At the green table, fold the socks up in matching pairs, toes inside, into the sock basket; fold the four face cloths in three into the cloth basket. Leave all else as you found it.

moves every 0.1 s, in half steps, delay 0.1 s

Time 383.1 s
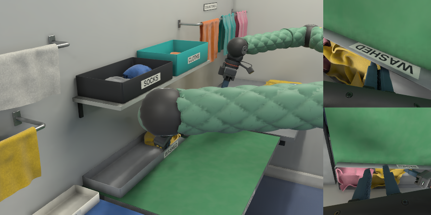C520 R566617604473596495488492401024e689561672 L504667575507584554448549430003e504569429

hold
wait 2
R504502498498494500500 L502478496502500504500e500494502
R506506498494488500500 L503456494507500507500e500478494
R508508497492484503500 L505446492509502511500
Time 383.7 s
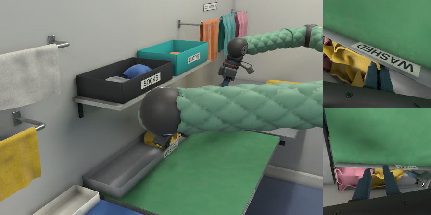C520 R566617604473596493490491401024e689561672 L504664574506583555447549431003e504568428

R510510495492484503500 L511452489507504511500
R508506495492484505500 L519454488507506511500
R508510495491482507500 L529462484507510511500
R508510497491482507500 L536470479505512512500e501488486
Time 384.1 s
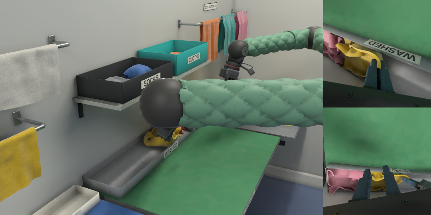C520 R568620603472595485502485401024e693563672 L507655572501581559441548435003e504561423

R510510495491482507500 L540470479505514514500e503486486
R510508495491482509500 L542468478505514514500e503488484
R512512495489484509500e520518498 L540472477505516514500e503492484
R508506495489484511500 L538460479503518512500
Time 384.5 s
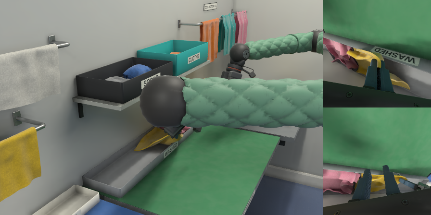C520 R570622603470592474516478404024e699567672 L515649568499578562431544443003e505558418

R507512491489482513500 L538460479501522512500
R509516493491482515500 L538460479501524512500
R508512495491482515500 L537456481501524510500
R507510493491482515500 L535454481499524510500e506458500
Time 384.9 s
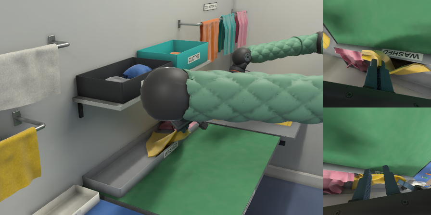C520 R571625602465586463531473409024e706569672 L523641564502577563419538455003e505553413

R509512493489482515500 L537454481499526512500
R509512493489482515500 L537454481499526512500
R507512493489484515500 L535454481499524510500
R507512491491484517500 L531452481499526510500
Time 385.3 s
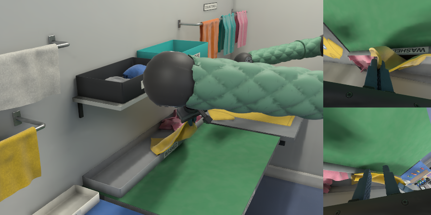C520 R573628601462579452545471416024e711573672 L530632561506578562410531470003e507544410

R507514491491484517500 L529450482499530510500e505472494
R507514491492486519500 L527446484501530512500
R507516491490486519500 L527446486501530512500
R509516489490486519500 L525448486499530510500
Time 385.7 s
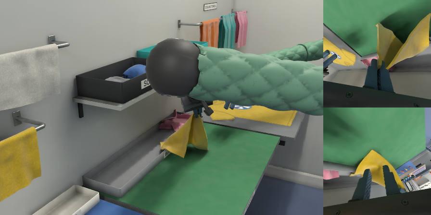C520 R574632600458571443558472423024e716576671 L536621558512579560403523489003e509537407

R507516489490486519500 L523446484499530510500e503490494
R507514491492486519500 L523448484499530512500e504488498
R505514490492488521500 L523450486501530512500
R507516487492488525500 L521452488503530512500
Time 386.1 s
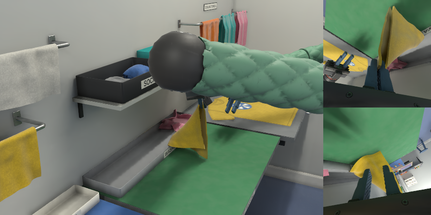C520 R576636599455560434569476432024e719579670 L540611555518581556402515511003e510534404

R507518483492488529500 L515452489503532512500
R505516482492488531500 L513454491503532512500
R505518482493488533500 L511454491503532510500e498502502
R507516483493490535500 L511454491505530512500
